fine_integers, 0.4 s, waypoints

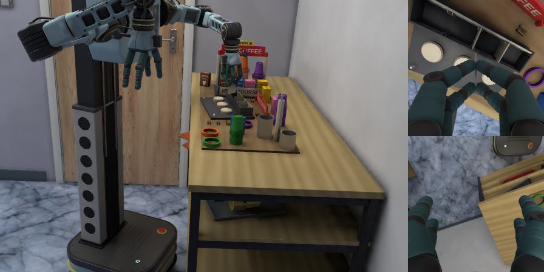R 319 -411 308, 0 0 -100, 0 100 0, 112, tips 19 -66 131, 19 66 131, -19 66 131, -19 -66 131. L 380 289 138, 7 4 -100, 83 -56 3, 0, tips 19 6 131, 19 -8 131, -19 -7 131, -19 7 131. Base. Camera 857 -1428 619, -30 87 -39, 94 35 6
31877,-41114,30830,-40,-31403,-20,11170,1858,-6594,13112,1857,6575,13119,-1857,6575,13119,-1857,-6581,13117,37961,28946,13771,-27707,-14662,-1278,0,1858,617,13063,1857,-750,13086,-1857,-692,13085,-1857,674,13086,0,0,0

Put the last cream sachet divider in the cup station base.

31857,-41118,30840,-41,-31402,5,11170,1858,-6583,13117,1857,6567,13123,-1857,6567,13123,-1857,-6567,13123,37502,35906,14364,-29607,-9495,-1772,0,1858,-341,12588,1857,832,12288,-1857,814,12289,-1857,-827,12292,0,-26,-1
